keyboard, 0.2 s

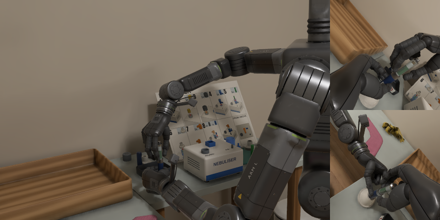R -38 474 1266, 3 100 -2, -62 0 -79, 30, tips 15 25 124, 24 69 126, 6 69 125, -10 40 66, -22 39 60. L -41 523 1261, 23 10 97, 97 0 -23, 12, tips 14 -32 124, 17 -59 125, 6 -60 125, -10 -43 56, -22 -42 51. Base. Camera 600, -1 25 97, 100 5 0

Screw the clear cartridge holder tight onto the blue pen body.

R> a1 f11 L> x12
